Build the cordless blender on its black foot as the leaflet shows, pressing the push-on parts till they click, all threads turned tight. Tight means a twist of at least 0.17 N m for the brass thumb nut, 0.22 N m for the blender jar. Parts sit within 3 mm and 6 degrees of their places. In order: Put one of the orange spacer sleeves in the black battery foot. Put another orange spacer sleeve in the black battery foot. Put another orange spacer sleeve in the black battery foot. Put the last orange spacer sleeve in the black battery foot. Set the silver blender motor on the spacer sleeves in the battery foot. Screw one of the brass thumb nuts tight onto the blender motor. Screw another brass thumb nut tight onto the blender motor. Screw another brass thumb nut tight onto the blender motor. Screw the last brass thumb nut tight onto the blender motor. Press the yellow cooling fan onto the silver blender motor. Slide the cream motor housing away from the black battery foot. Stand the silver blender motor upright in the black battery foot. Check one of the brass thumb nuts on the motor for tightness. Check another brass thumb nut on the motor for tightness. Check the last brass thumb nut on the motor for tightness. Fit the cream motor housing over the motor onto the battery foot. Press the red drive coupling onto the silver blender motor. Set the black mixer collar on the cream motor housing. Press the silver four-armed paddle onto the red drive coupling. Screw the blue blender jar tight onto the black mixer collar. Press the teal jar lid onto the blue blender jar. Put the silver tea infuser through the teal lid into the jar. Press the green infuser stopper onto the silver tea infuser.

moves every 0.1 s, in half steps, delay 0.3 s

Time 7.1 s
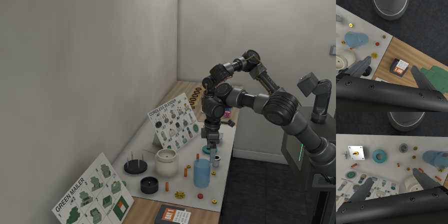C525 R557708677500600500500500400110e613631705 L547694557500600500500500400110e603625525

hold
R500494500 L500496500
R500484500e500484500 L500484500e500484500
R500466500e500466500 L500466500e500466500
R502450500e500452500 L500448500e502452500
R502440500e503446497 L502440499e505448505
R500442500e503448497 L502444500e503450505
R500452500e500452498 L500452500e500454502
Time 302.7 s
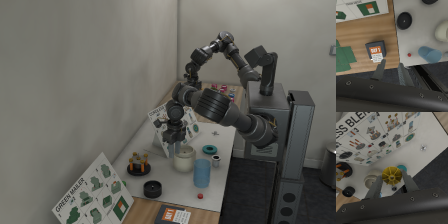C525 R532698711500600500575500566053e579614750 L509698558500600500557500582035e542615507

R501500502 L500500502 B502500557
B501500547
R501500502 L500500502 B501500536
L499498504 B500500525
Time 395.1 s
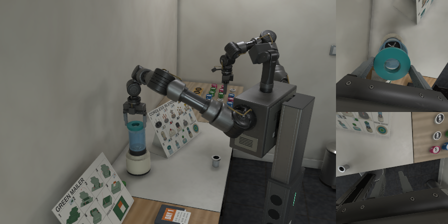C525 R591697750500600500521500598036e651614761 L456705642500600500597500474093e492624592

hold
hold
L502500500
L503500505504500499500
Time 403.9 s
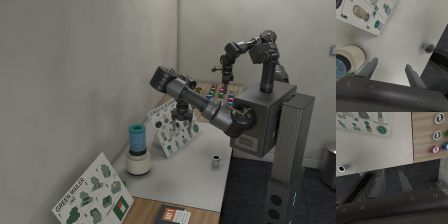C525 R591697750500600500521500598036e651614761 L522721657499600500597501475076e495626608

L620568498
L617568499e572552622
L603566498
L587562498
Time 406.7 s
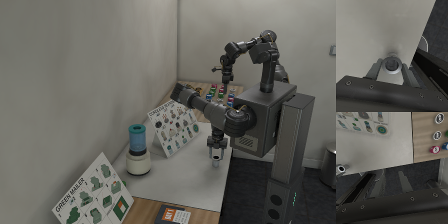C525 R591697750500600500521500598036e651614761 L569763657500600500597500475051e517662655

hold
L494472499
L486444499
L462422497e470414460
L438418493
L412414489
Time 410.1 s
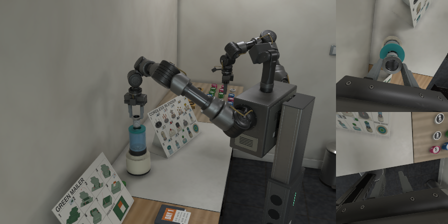C525 R591697750500600500521500598036e651614761 L458692645500600500597500475051e498616597

L502502499
L502508500
L501512502
L500512502
L500512500
L500512500
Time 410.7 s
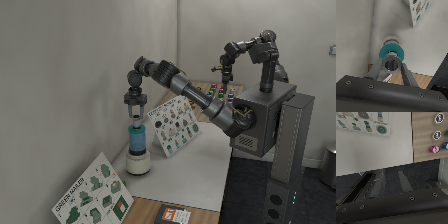C525 R591697750500600500521500598036e651614761 L458693645500600500597500475051e497616596

L500512500
L500508500
hold
hold
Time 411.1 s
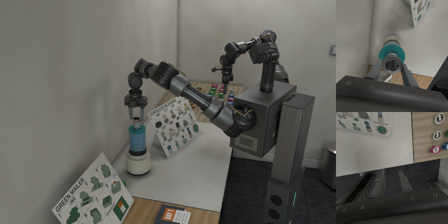C525 R591697750500600500521500598036e651614761 L458695646500600500597500475050e496618596

hold
L500516500
L500532500
L500544498
L500542500
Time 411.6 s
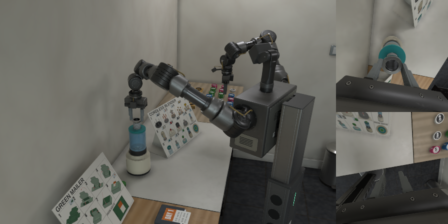C525 R591697750500600500521500598036e651614761 L458696646500600500597500475050e496618596

L500536500
L500528500
L500514500
hold
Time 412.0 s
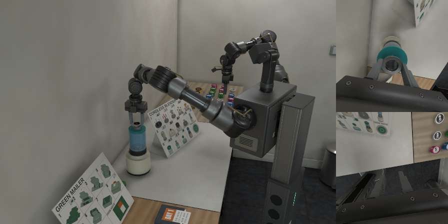C525 R591697750500600500521500598036e651614761 L458703646500600500597500475050e494622595

hold
hold
L500500500500500500522
hold
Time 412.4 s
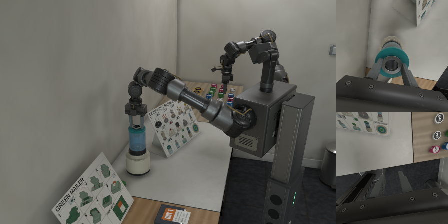C525 R591697750500600500521500598036e651614761 L458707646500600500597500475050e493624595

hold
hold
hold
hold
L500472498
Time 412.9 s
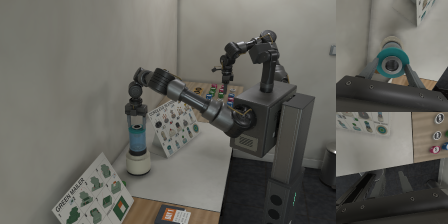C525 R591697750500600500521500598036e651614761 L458707646500600500597500475072e493624595

L499442496
L489414485
L480414464498500500490
L473456432
L469512406e494498431
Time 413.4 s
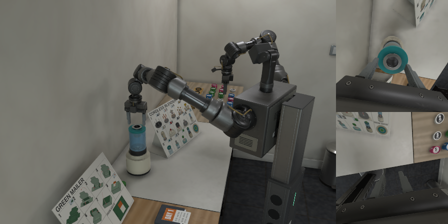C525 R591697750500600500521500598036e651614761 L457698645500600500597500475072e495619595

L457560397
L444578408
L451600431e459570455
L462612454e458586461
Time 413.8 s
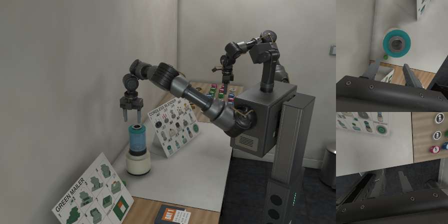C525 R591697751500600500521500598036e651614761 L452695632500600500597500475062e496617589

L464614454e461590464
L456612444e466590469
L454612442e473584475
L464618452e476590482
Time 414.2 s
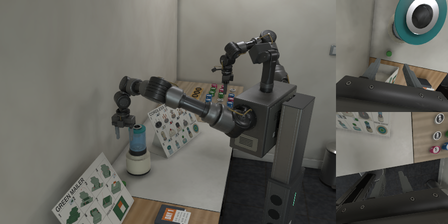C525 R591697750500600500521500598036e651615761 L443717618501600499597499475062e487633578

L480626471e479596487
L497626487e484592490
L516616494e490578481
L526598494e495564476
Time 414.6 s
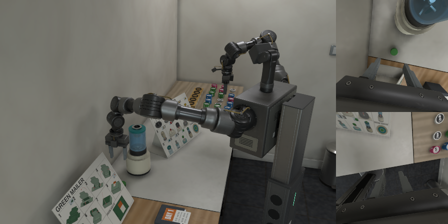C525 R591697750500600500521500598036e651614761 L436736609501600499597499475062e483645575

L524576493e497554479
L514558495
L504534499
L502518500
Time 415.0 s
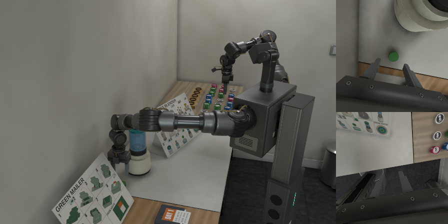C525 R591697750500600500521500598036e651614761 L438758608500600499597499475062e481661572

hold
hold
hold
hold
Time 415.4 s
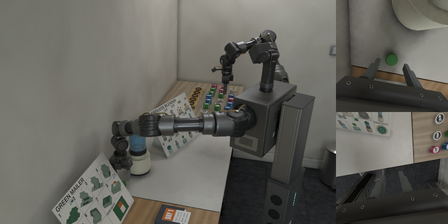C525 R591697750500600500521500598036e651614761 L440764608500600499597500475062e481667572

hold
L499512498
L499524498
L499536498
L498534500
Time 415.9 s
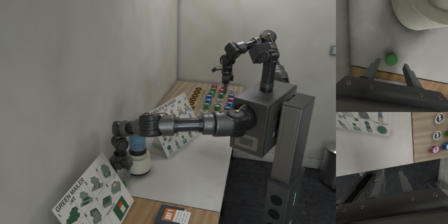C525 R591697750500600500521500598036e651614761 L440764607500600499597500475062e481667572

L498530500
L500522500
L500514500
hold
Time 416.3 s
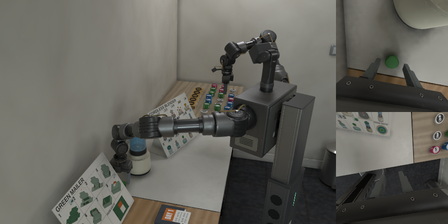C525 R591697750500600500521500598036e651614761 L439770607500600499597499475062e481670573

L500500500
L500498500500500500460
L500498500500500500460
L500500500500500500460
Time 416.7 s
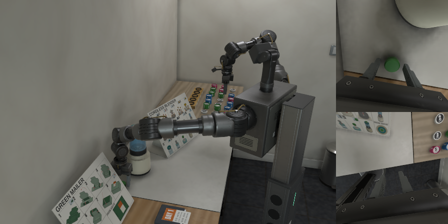C525 R591697750500600500521500598036e651614761 L439773607500600499597500475062e481672574

L502500500500500500460
L502500500500500500461
hold
hold
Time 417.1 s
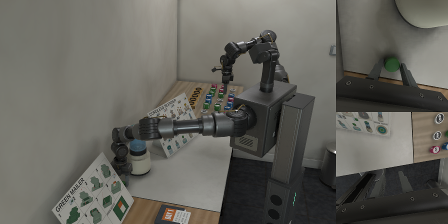C525 R591697750500600500521500598036e651614761 L439773607500600499597500475039e481672574

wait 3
L498470500
L494440501
L482406508
L476394513
L479378511
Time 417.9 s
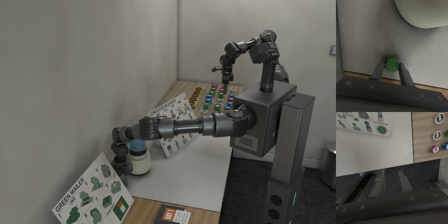C525 R591697750500600500521500598036e651614761 L439772607500600499597499475038e481672573

L491370502
L511366490
L525368481e522410460
L529368489e525408473
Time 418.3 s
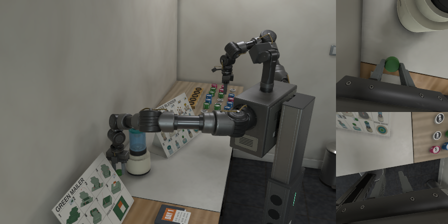C525 R591697750500600500521500598036e651614761 L435752609500600500597500475038e481661574

L526368502500500500500e526406494
L531374532e529408517
L542384555e533404533
L555396571e535412543
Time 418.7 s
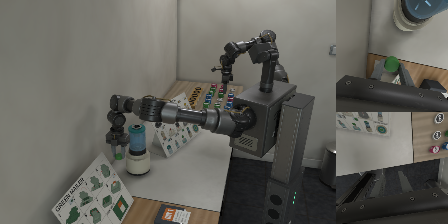C525 R591697750500600500521500598036e651614761 L439727606500600500597500475038e484644568

L562402576e536416546
L569416582e535430550
L568432592e536436558
L553462607e530456581
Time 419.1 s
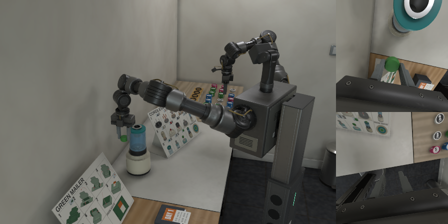C525 R591697750500600500521500598036e651614761 L446704615499600500597501474038e490627572

L528488616
L504520594
L488542559
L485550521
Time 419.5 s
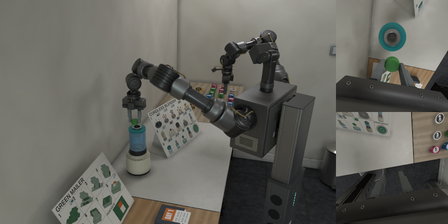C525 R591697750500600500521500598036e651614761 L458690632499600500597501475038e497614584

L491544502
L499528498
L502516499
hold
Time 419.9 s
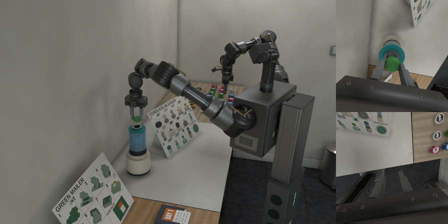C525 R591697751500600500521500598036e651614761 L458696646500600499597500474038e496618596

L500502502
hold
hold
L500500498
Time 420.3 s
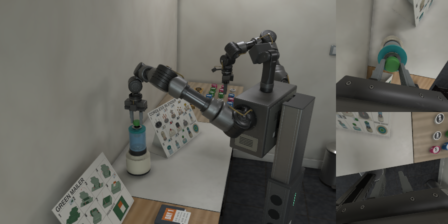C525 R591697750500600500521500598036e651614761 L458700645500600500597500474038e495620595

hold
hold
L500502500
L499506498
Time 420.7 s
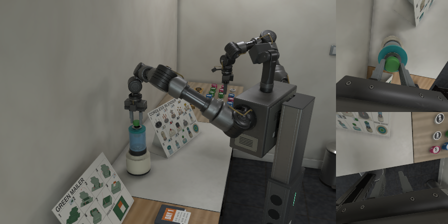C525 R591697750500600500521500598036e651614761 L457701645500600500597500474038e495620596

L499510496
L501512496
L500512498
L500514500
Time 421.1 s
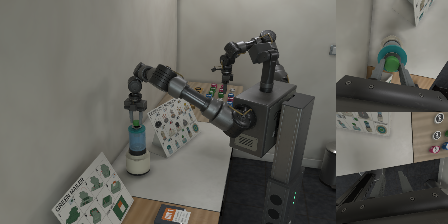C525 R591697750500600500521500598036e651614761 L457701645500600500597500474038e495621595

L500514500
L500514498
L500514498
L500500500
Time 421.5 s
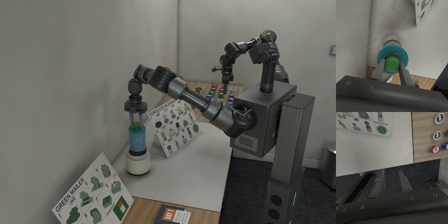C525 R591697750500600500521500598036e651614761 L457703645500600500597500474038e494622595

hold
hold
L498500500
hold
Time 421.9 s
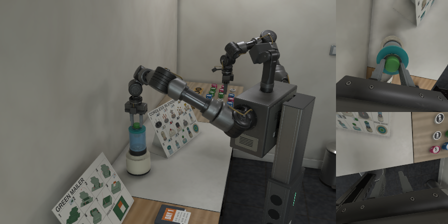C525 R591697750500600500521500598036e651614761 L458704645500600500597500474038e493622595

hold
L500500498
L500504498
L500508498
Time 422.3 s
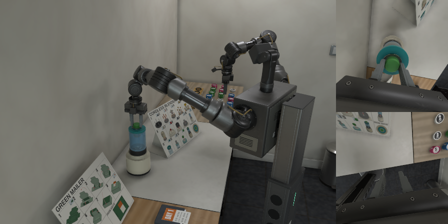C525 R591697750500600500521500598036e651614761 L457704645500600500597500474038e493622595

L500514498
L500518500
L500524500
L498528500
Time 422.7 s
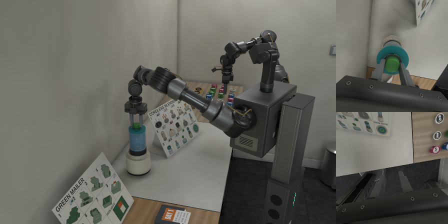C525 R591697750500600500521500598036e651614761 L457704645500600500597500474038e493622595

L496502501
L498502500
hold
hold
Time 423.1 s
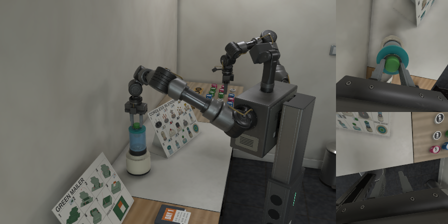C525 R591697750499600500521500598036e651614761 L457704645499600500597501475038e493623595

hold
hold
hold
L500500498
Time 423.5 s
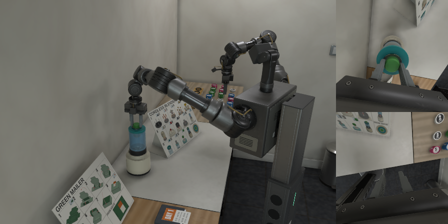C525 R591697750500600500521500598036e651614761 L457704645500600500597500474038e493623595

hold
L500498498
hold
hold
hold
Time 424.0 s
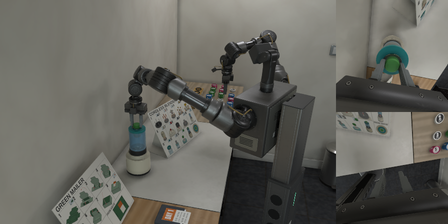C525 R591697750500600500521500598036e651614761 L457704645500600500597500474038e493623594

hold
hold
L500498502
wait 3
L502500500
L501500502500500500520
